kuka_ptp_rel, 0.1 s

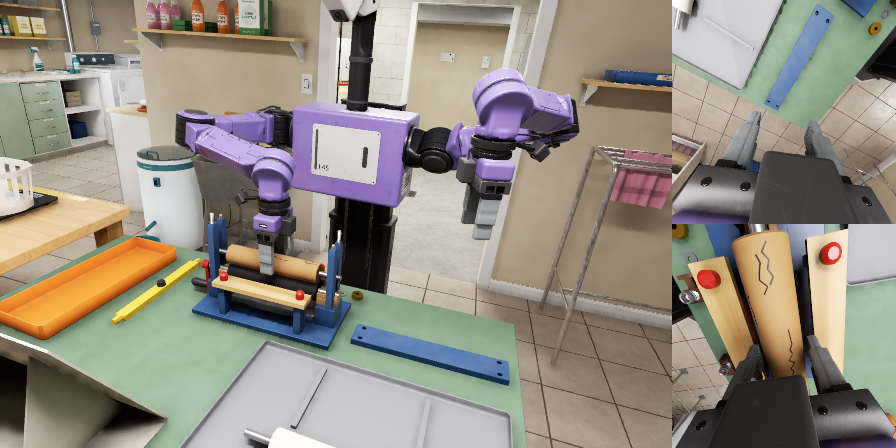R joints 96 21 84 93 -52 -104 10, 487 -20 133, 0 0 -100, 100 6 0, 56. L joints 147 61 47 93 -24 -122 -2, 485 381 312, 0 0 -100, -93 -38 0, 56. Torso joints 724. Base. Camera 1192 385 586, -86 -32 -40, -37 93 6

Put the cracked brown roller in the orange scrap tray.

R: PTP_REL {A1 -0.10, A2 -0.04, A3 0.02, A4 -0.11, A5 -0.08, A6 0.00, A7 -0.38}
R: GRIP(35.0)
